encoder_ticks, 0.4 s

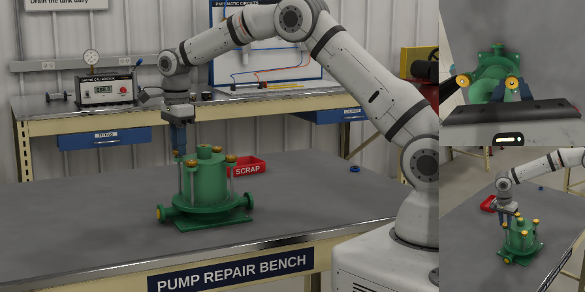R joints -14 43 70 0 68 -63, 696 152 175, 0 -1 -100, 98 -22 0, 28. Torso joints 569. Camera -557 1069 544, 74 -63 -23, -65 -76 -2
1893,2532,2844,2042,2817,1327,28,569

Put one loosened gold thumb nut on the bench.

1892,2535,2837,2045,2821,697,18,569
